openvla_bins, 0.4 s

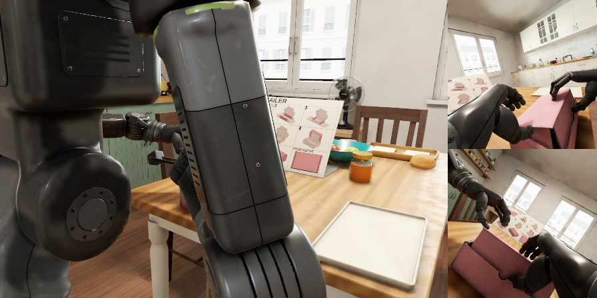R -2 76 794, 15 63 76, 35 -75 56, 47, tips 14 16 124, 21 78 125, 4 78 125, -13 78 122, -28 80 109. L -64 20 909, 57 78 -24, -82 58 -7, 45, tips 15 -17 125, 21 -77 125, 4 -77 125, -12 -78 122, -27 -79 109. Base. Camera 353, 1 -97 -22

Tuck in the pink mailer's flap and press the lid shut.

123 136 123 126 128 129 123 128 128 128 128 128 128 128 128 128 128 128 128 128 128 128 118 121 132 128 128 128 118 128 128 128 128 128 128 128 128 128 128 128 128 128 128 128 128 128 128
